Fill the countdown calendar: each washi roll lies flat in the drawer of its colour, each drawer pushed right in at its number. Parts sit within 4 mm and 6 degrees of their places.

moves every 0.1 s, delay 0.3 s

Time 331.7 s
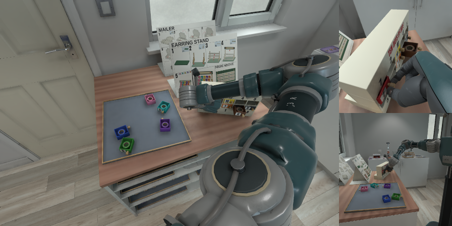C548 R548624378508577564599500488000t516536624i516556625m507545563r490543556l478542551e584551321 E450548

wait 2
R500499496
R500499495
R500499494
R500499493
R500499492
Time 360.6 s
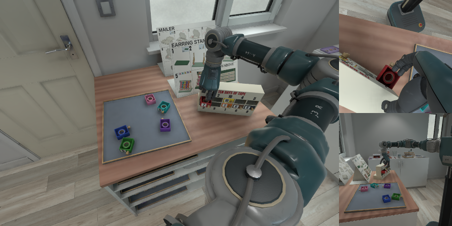C548 R546607381507587550490550414060t515510625i523586626m506584625r490540566l478539559e591549314 E450548

R498500500
R499500499
hold
hold
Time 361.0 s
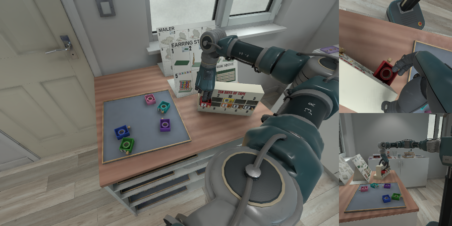C548 R543609383507586550490550414062t515508625i523585626m506585625r490540566l478539559e588550317 E450548

R500502498
R500505497500501500500
R500507493
R499507490501500500500
R499507488502500500500
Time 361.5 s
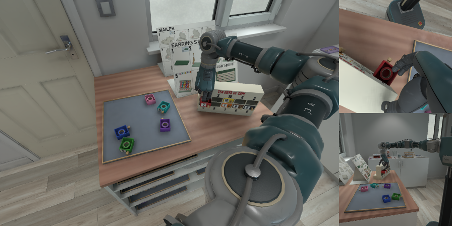C548 R543610383507586550489550414062t515508625i523585626m506585625r490540566l478539559e588550317 E450548

R499508488504500499500
R499511490507500499500t500505500
R499513491511500498500t500509500e510500488
R499512493511500498500t500514500
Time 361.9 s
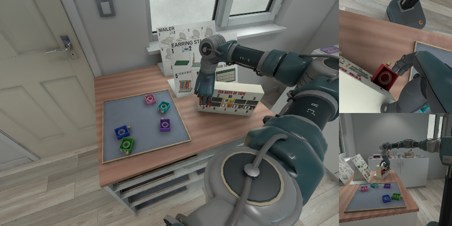C548 R542612380507585552489552416068t515503624i523585626m506585625r490540566l478539559e590549316 E450548

R499511494509500499500t501517500
R500509497505500499500t501520500
R501506500502500499500t500522500
R501505502501500499500t501525499
